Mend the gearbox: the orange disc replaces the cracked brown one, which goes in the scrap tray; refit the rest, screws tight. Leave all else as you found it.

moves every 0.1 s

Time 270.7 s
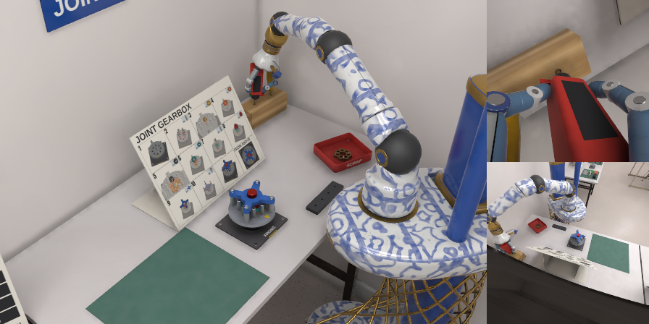C538 R507750679468595505406468511039t500471645i528518646m483510645e558677602

Rt500531484i460476474m534480472
Rt500530485i462476475m533480473
Ri462475475
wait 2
R500489499500507501500
R500479499499514501500
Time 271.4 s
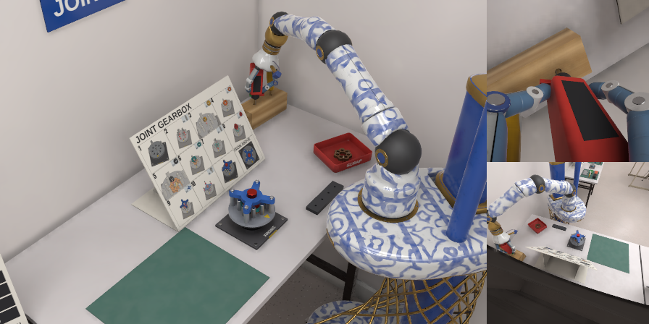C538 R507749679468595506406468514039t500471645i528518646m483510645e558675601

R500471499499518501500
R500471499499519501500
R500471498499520501500
R500470498499520501500
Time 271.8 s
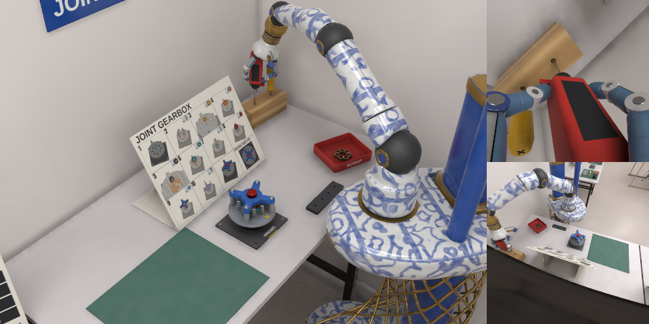C538 R507738679470595514414467539039t500471645i528518646m483510645e557668595

R501466494499515500500
R503463487500508500500i463474475
R508461474500505500500
R510464463500504500500
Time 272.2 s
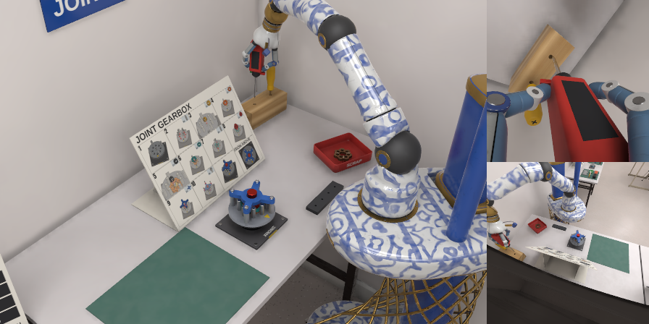C538 R509724673473594518421467552039t500471645i528518646m483510645e558658587

R512474453499503499500
R514486448499503499500
R516494444499503499500
R516497443499502499500
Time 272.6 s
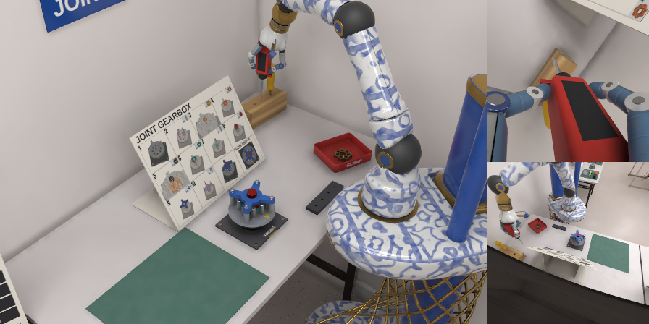C538 R514717653473594520424467555039t500471645i528518646m483510645e565642568

R514499442499502498500
R511499443499503498500
R502499442499503498500
R494499444499503499500i463473475m532479474
